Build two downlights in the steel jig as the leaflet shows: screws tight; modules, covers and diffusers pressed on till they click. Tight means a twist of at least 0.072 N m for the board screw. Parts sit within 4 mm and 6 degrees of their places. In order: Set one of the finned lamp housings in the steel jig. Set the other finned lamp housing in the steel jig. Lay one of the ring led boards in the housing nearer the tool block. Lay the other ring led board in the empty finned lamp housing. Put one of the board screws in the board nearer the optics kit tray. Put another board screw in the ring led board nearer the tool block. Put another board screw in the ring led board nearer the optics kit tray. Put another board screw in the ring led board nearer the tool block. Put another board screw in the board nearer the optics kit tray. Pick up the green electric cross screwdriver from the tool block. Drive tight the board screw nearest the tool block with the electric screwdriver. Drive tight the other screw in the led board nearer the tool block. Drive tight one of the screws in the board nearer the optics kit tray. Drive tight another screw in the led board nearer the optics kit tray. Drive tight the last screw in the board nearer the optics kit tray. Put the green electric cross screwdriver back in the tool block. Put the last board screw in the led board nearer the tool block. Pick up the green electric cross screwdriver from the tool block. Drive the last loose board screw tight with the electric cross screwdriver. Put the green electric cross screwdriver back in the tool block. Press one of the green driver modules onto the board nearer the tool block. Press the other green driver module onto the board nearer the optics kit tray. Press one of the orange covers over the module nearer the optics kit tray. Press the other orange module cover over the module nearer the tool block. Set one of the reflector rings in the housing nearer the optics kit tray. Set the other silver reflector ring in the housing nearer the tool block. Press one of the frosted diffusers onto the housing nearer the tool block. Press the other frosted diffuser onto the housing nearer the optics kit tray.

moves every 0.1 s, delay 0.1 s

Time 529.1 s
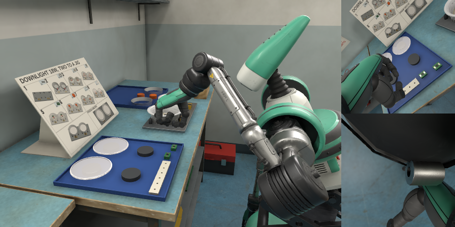C521 R626790554530565570469576443096t515464606i524630611m504630608r488631605l469624584e620657533 L499577423500600500593500463004t517467606i518439608m507457574r490460566l479461560e556576351

hold
hold
hold
hold
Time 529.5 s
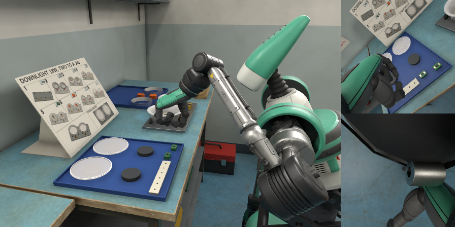C521 R626791554530565570469576442096t515464606i524629611m504630608r488631605l469624584e621657532 L499577423500600500593500463004t517467606i518439608m507457574r490460566l479461560e556576351

hold
hold
R501500500
hold
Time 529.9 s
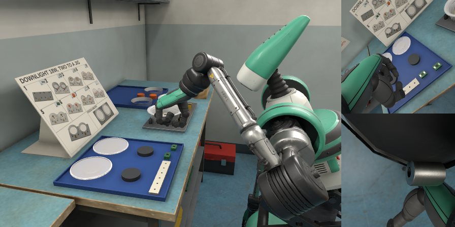C521 R626791554530565570469576443096t515464606i524629611m504630608r488631605l469624584e621657532 L499577423500600500593500463004t517467606i518439608m507457574r490460566l479461560e556576351

hold
hold
hold
Ri500499501
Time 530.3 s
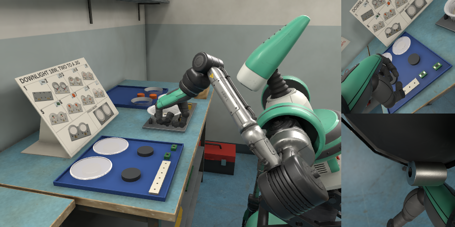C521 R626791554530565570469576443096t515464606i524629611m504630608r488631605l469624584e621657532 L499577423500600500593500463004t517467606i518439608m507457574r490460566l479461560e556576351

Ri499499500
Ri499499501
Ri499499501
Ri500499501
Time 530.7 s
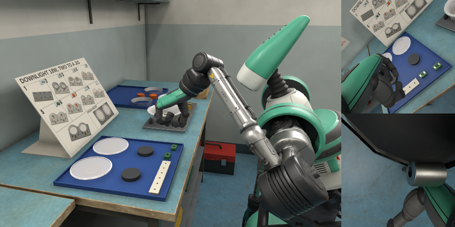C521 R626791554530565570469576443096t515464606i524628613m504630608r488631605l469624584e621657532 L499577423500600500593500463004t517467606i518439608m507457574r490460566l479461560e556576351

hold
hold
Ri500498501
hold
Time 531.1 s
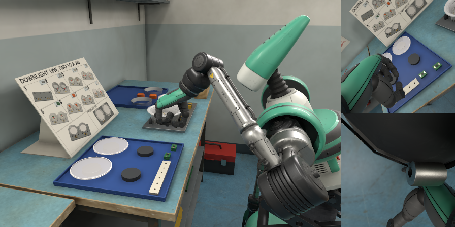C521 R626791554530565570469576443096t515464606i523626614m504630608r488631605l469624584e621657532 L499577423500600500593500463004t517467606i518439608m507457574r490460566l479461560e556576351

Ri500498501
hold
hold
hold
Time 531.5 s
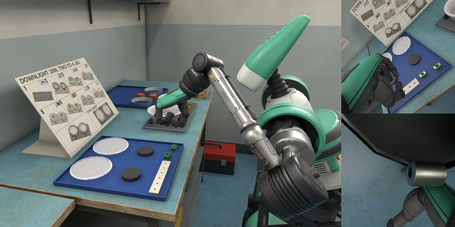C521 R626791554530565570469576443096t515464606i523624615m504630608r488631605l469624584e621657532 L499577423500600500593500463004t517467606i518439608m507457574r490460566l479461560e556576351

R500498500i499494504
R500494500
R497492504
R494492506
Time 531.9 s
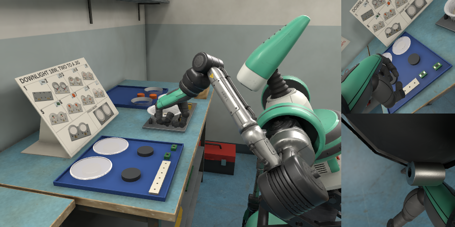C521 R626790554530565570469576443096t515464606i523621617m504630608r488631605l469624584e620656538 L499577423500600500593500463004t517467606i518439608m507457574r490460566l479461560e556576351

R491493508
R490495510
R494498506
R497499503
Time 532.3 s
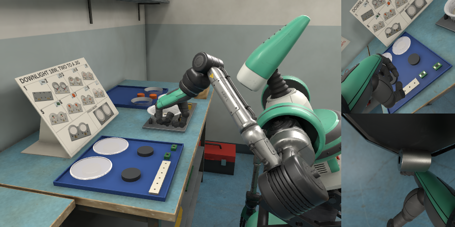C521 R623787557530565570469576442096t515464606i522618619m504630608r488631605l469624584e618653546 L499577423500600500593500463004t517467606i518439608m507457574r490460566l479461560e556576351

hold
hold
Rm500494508r498494507l494497504
Rr499494507l499489512
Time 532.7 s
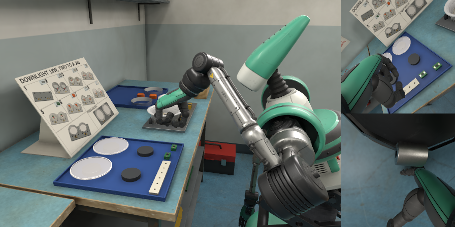C521 R622787558530565570469576443096t515464606i522618619m504630608r488631605l469624584e618653546 L499577423500600500593500463004t517467606i518439608m507457574r490460566l479461560e556576351

Rm500494508r499482509l501491510
Rm500493507r500481508l502491509
Rm500493507r500481507l501487509
Rm500495505r501482505l501486509
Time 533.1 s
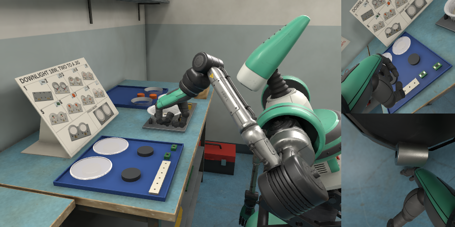C521 R622787558530565570469576443096t515464606i522618619m504622619r486612616l468613596e618653546 L499577423500600500593500463004t517467606i518439608m507457574r490460566l479461560e556576351

Rm500499503r501483504l502489507
Rr501484503l502492504
Rr500489502l502492504
Rr500494501l503489504
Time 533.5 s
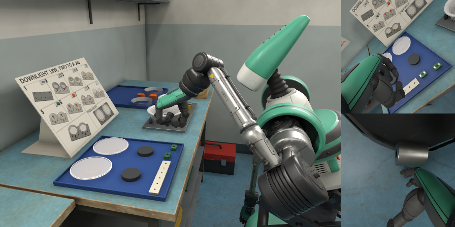C521 R622787558530565570469576443096t515464606i522618619m504620623r487591621l470599605e618653546 L499577423500600500593500463004t517467606i518439608m507457574r490460566l479461560e556576351

Rl502492503
hold
hold
B495503500
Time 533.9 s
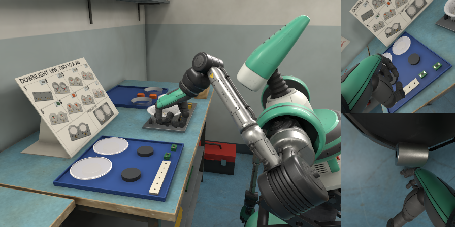C521 R622787558530565570469576443096t515464606i522618619m504620623r487588622l472589609e618653546 L499577423500600500593500463004t517467606i518439608m507457574r490460566l479461560e556576351

B491505500
B490505500
hold
hold
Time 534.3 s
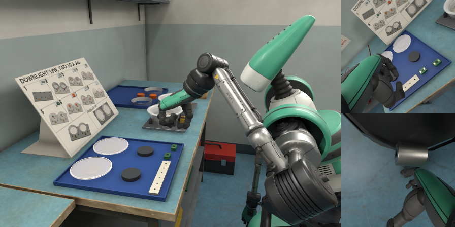C521 R625787555529565570469576443096t515464606i522618619m504620623r487588622l473589609e620653544 L502577419500600500593500463004t517467606i518439608m507457574r490460566l479461560e558576349

hold
hold
R500499500
hold
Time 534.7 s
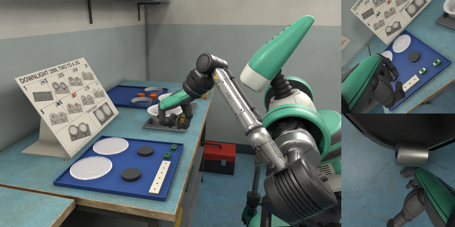C521 R625787556530565570469576443096t515464606i522618619m504620623r487588622l473589609e620653544 L502577420500600500593500463004t517467606i518439608m507457574r490460566l479461560e558576349

hold
hold
hold
R497500499500495501500
R494501497500490503500
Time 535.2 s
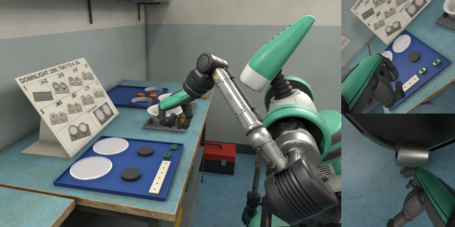C521 R625787555530565570469576443096t515464606i522618619m504620623r487588622l473589609e620653544 L502577420500600500593500463004t517467606i518439608m507457574r490460566l479461560e558576349

R492501496500487504500
R492501496499486504500
R492501497499486504500
R492502497500487503500
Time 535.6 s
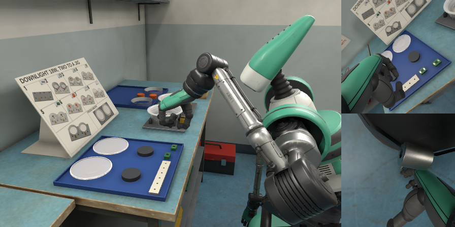C521 R621787554514567573475574437096t515464606i522618619m504620623r487588622l473589609e621653543 L502577420500600500593500463004t517467606i518439608m507457574r490460566l479461560e558576349

R495501498500492502500
R498500499
hold
hold
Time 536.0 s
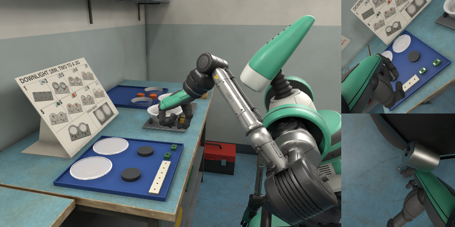C521 R619788553503567574481573434096t515464606i522618619m504620623r487588622l473589609e622654543 L502577420500600500593500463004t517467606i518439608m507457574r490460566l479461560e558576349

R507501497500506501500
R513503495499511501500
R516504494499514501500
R514504495499514502500
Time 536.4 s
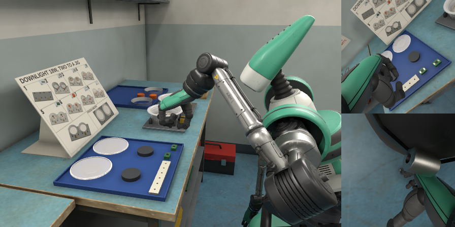C521 R622789552509568573475572436096t515464606i522618619m504620623r487588622l473589609e623654541 L502577420500600500593500463004t517467606i518439608m507457574r490460566l479461560e558576349

R510502496500509501500
hold
R500500500500500500500
hold
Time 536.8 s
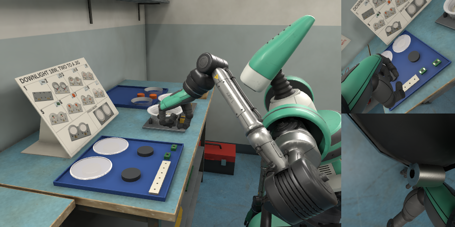C521 R626790551517568571466572439096t515464606i522618619m504620623r487588622l473589609e625655539 L502577420500600500593500463004t517467606i518439608m507457574r490460566l479461560e558576349

hold
R500501499
R499502499
R499503499
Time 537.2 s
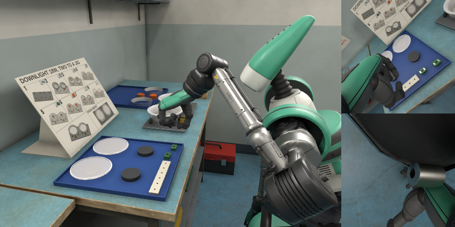C521 R626790551517568571466572439096t515464606i522618619m504620623r487588622l473589609e625655538 L502577420500600500593500463004t517467606i518439608m507457574r490460566l479461560e558576349

R500503500
hold
R500501500
hold
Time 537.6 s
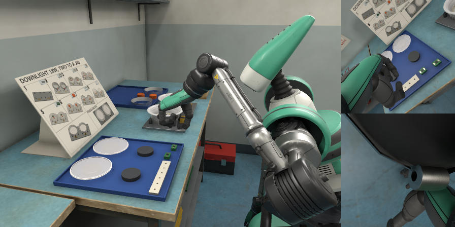C521 R626791550517568571466572439096t515464606i522618619m504620623r487588622l473589609e625656534 L502577420500600500593500463004t517467606i518439608m507457574r490460566l479461560e558576349

hold
hold
hold
hold
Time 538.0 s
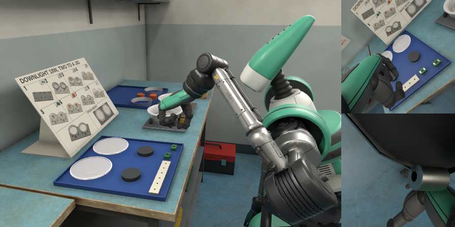C521 R625791550517568571466572439096t515464606i522618619m504620623r487588622l473589609e625656533 L502577420500600500593500463004t517467606i518439608m507457574r490460566l479461560e558576349

hold
hold
R501501501
hold
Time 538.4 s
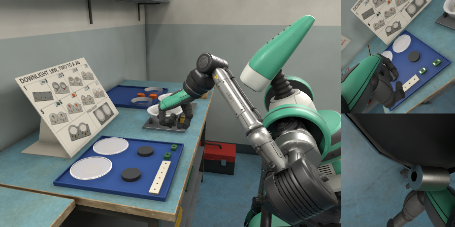C521 R625791550517568571466572439096t515464606i522618619m504620623r487588622l473589609e625656533 L502577420500600500593500463004t517467606i518439608m507457574r490460566l479461560e558576349

hold
Rm501501499
Rm502501499
Rm503502499
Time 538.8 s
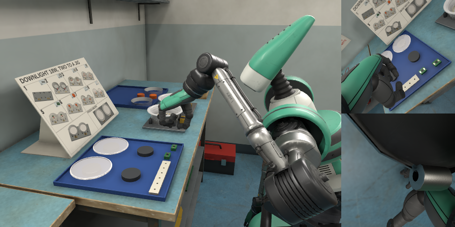C521 R626792551517568571466572439096t515464606i522617619m503620623r487588622l473589609e625657530 L502577420500600500593500463004t517467606i518439608m507457574r490460566l479461560e558576349

Rm503502500
hold
Rm502501501
Ri500502499
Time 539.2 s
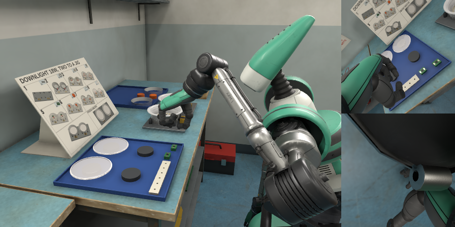C521 R626792551517568571466572439096t515464606i523617619m505620623r487588622l473589609e625657531 L502577420500600500593500463004t517467606i518439608m507457574r490460566l479461560e558576349

Ri500503498m501501500
Ri499504497m500502499
R500501501i499505496m499503498
Ri499508495m499503497
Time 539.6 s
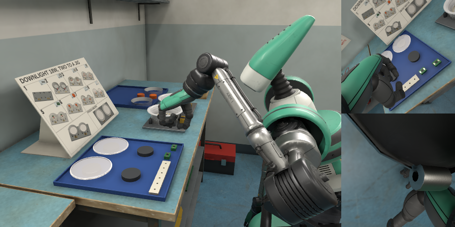C521 R626792550517569571466571439096t515464606i523618619m505620624r487588622l473589609e625657531 L502577420500600500593500463004t517467606i518439608m507457574r490460566l479461560e558576349

Rm499504497
Ri499508495m499505497
Ri500503497m499505498
Ri500498501m499505500
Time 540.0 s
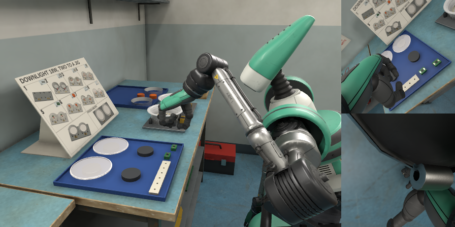C521 R626792551517569571466571439096t515464606i522624615m504620622r487588622l473589609e625657528 L502577420500600500593500463004t517467606i518439608m507457574r490460566l479461560e558576349

Ri500498501m500502501
R500500500m501500502
R502499501m502502501e501499510
R503494502m502503500e502494533
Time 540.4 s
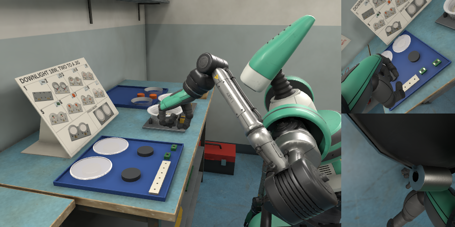C521 R625792550517569570466571438096t515464606i522622616m503619623r487588622l473589609e625657528 L502577420500600500593500463004t517467606i518439608m507457574r490460566l479461560e558576349

R500489503m503505499e503490543
R494490504m501502499
R491494504m499499499
R490497505
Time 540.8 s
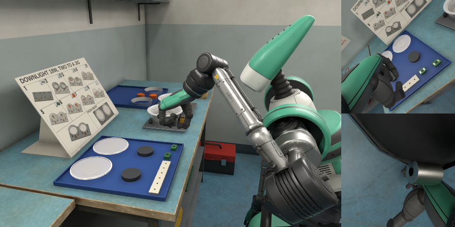C521 R625789551517569571466571439096t515464606i522622616m506623623r487588622l473589609e626654541 L502577420500600500593500463004t517467606i518439608m507457574r490460566l479461560e559576349

R492499505m499498500
hold
hold
hold
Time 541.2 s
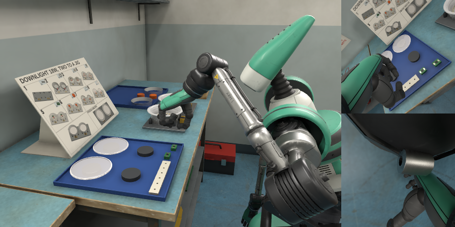C521 R622788553517568571466572439096t515464606i522622616m504620623r487588622l473589609e624654542 L502577420500600500593500463004t517467606i518439608m507457574r490460566l479461560e559576349

R501499504501501499500
R502498507501502497500
R503497510501503497500
R503497510501503497500
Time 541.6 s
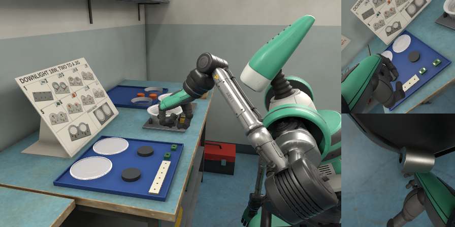C521 R622788554519567571467573440096t515464606i522622616m504620623r487588622l473589609e624654543 L502577420500600500593500463004t517467606i518439608m507457574r490460566l479461560e559576349

R503497511502503496500
R502497510502503496500
R502498506
hold
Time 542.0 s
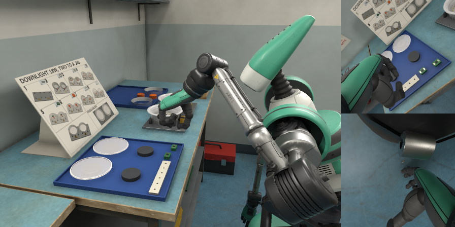C521 R624787559526565572468576443096t515464606i522622616m504620623r487588622l473589609e622653544 L502577420500600500593500463004t517467606i518439608m507457574r490460566l479461560e559576349

hold
hold
Rt500505505i499504495m500505492r500533491l499527484
Rt500500501i499507492m500507488r500541483l497535476
Rm500510487r500537483l497531476
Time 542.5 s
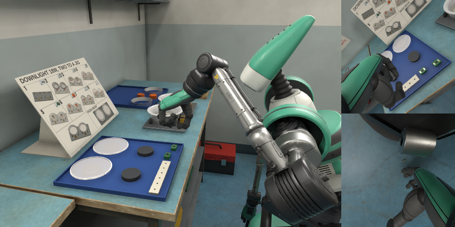C521 R624787559526564572468576444096t515464607i522622615m504621622r487593621l472594607e622653544 L502577420500600500593500463004t517467606i518439608m507457574r490460566l479461560e559576349

Ri500505495r500517489
Rm500504496r500506496
Rt500499499i500501499
hold
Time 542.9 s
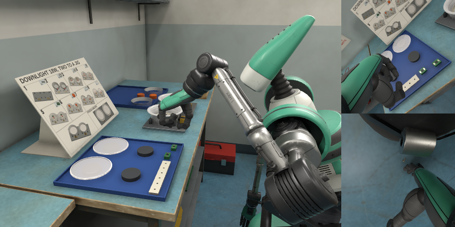C521 R624787559526564572468576444096t515464607i521630608m504630609r487630604l470623585e622653544 L502577420500600500593500463004t517467606i518439608m507457574r490460566l479461560e559576349

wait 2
R503502496
R506503491500500501500
R508504488
R508504489501500502500
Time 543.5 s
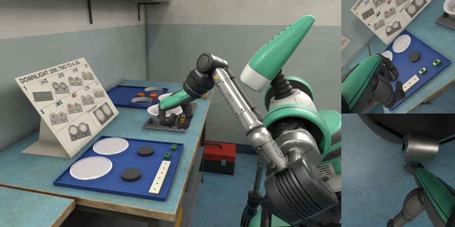C521 R625787557526564572468576444096t515463606i521630607m504630609r487631604l470624585e623654543 L502577420500600500593500463004t517467606i518439608m507457574r490460566l479461560e559576349

R506504490
R504503493
R502501496
hold
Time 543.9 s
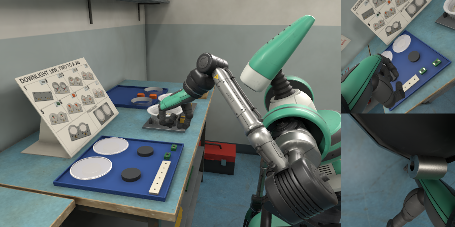C521 R628789553525564572466576444096t515463606i521630607m504630609r487631604l470624585e625655538 L502577420500600500593500463004t517467606i518439608m507457574r490460566l479461560e559576349

hold
hold
R500501500
R500503500
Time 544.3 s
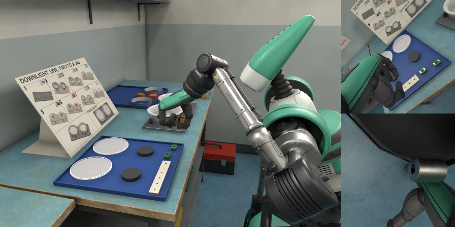C521 R628789553525564572466576444096t515463606i521630607m504630609r487631604l470624585e625655538 L502577420500600500593500463004t517467606i518439608m507457574r490460566l479461560e559576349

R500503499
R500503500
hold
hold
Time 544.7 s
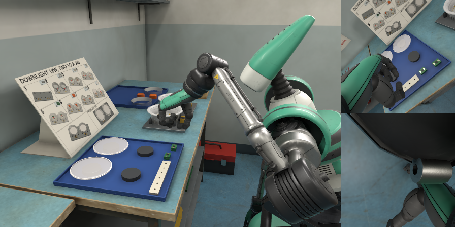C521 R628790553525564572467576444096t515463606i521630607m504630609r487631604l470624585e625656532 L502577420500600500593500463004t517467606i518439608m507457574r490460566l479461560e559576349

Rm500501499
hold
hold
hold
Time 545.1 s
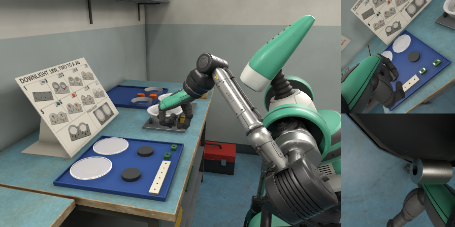C521 R628791553525564572466576444096t515463606i521630607m503630608r487631604l470624585e624657531 L502577420500600500593500463004t517467606i518439608m507457574r490460566l479461560e559576349

Rm501501500
hold
hold
hold
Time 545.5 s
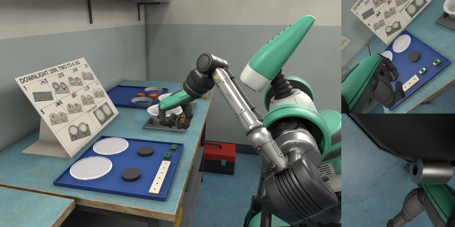C521 R628790553525564572466576444096t515463606i521630607m503630608r487631604l470624585e624657531 L502577420500600500593500463004t517467606i518439608m507457574r490460566l479461560e559576349

hold
hold
hold
R500500500m502501500
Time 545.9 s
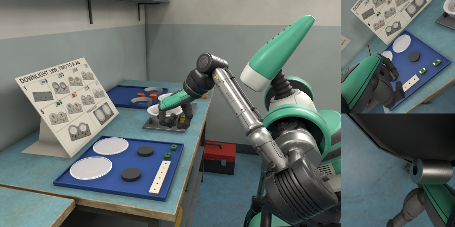C521 R628790553525564572466576444096t515463606i521630607m503630608r487631604l470624585e624657531 L502577420500600500593500463004t517467606i518439608m507457574r490460566l479461560e559576349

Ri499500499m502501499
R500500499
hold
hold
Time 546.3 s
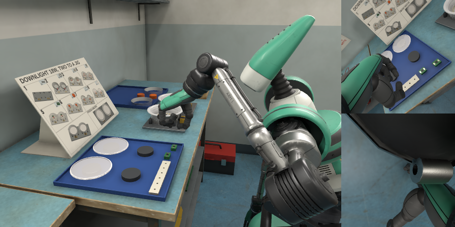C521 R628791553525564572466576444096t515463606i522630607m504630608r487631604l470624585e624657530 L502577420500600500593500463004t517467606i518439608m507457574r490460566l479461560e559576349

hold
Ri498500500m502501500
R500499500
R500498500
hold
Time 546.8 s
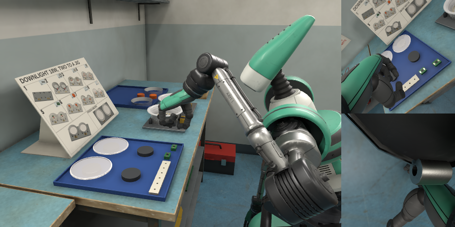C521 R628790553525564572466576444096t515463606i522630606m504631608r487631604l470624585e624657531 L502577420500600500593500463004t517467606i518439608m507457574r490460566l479461560e559576349

R499498500i498500501
R500498500
R500497501i498499501
Rm501500500
